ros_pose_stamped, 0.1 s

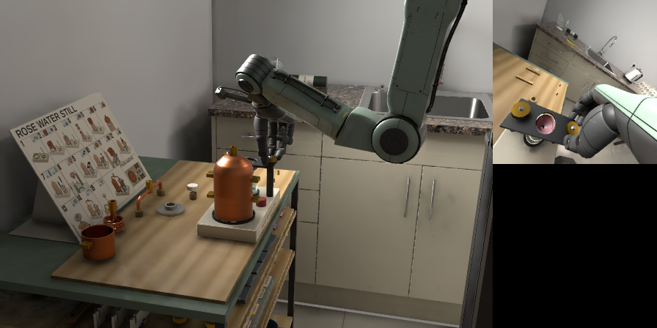R 433 -191 1017, 0 0 -100, -26 -97 0, 30, tips 20 31 149, 31 81 149, 7 80 149, -14 52 67. Base. Camera 137 1228 1504, 23 -91 -33, -97 -25 1
pose: {position: {x: 0.4329, y: -0.1908, z: 1.0169}, orientation: {x: -0.991, y: 0.130, z: -0.001, w: 0.001}}
gripper: {position: 0.0304}
thumb: {thumb_x: 0.0198, thumb_y: 0.0310, thumb_z: 0.1486}
index: {index_x: 0.0308, index_y: 0.0813, index_z: 0.1492}
middle: {middle_x: 0.0074, middle_y: 0.0796, middle_z: 0.1490}
ring: {ring_x: -0.0135, ring_y: 0.0522, ring_z: 0.0670}
base: {forward: 0.0000, left: 0.0000, turn_left: 0.000}

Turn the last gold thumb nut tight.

pose: {position: {x: 0.4325, y: -0.1905, z: 1.0168}, orientation: {x: -0.992, y: 0.130, z: -0.001, w: 0.001}}
gripper: {position: 0.0330}
thumb: {thumb_x: 0.0200, thumb_y: 0.0299, thumb_z: 0.1485}
index: {index_x: 0.0308, index_y: 0.0823, index_z: 0.1502}
middle: {middle_x: 0.0074, middle_y: 0.0826, middle_z: 0.1500}
ring: {ring_x: -0.0135, ring_y: 0.0502, ring_z: 0.0730}
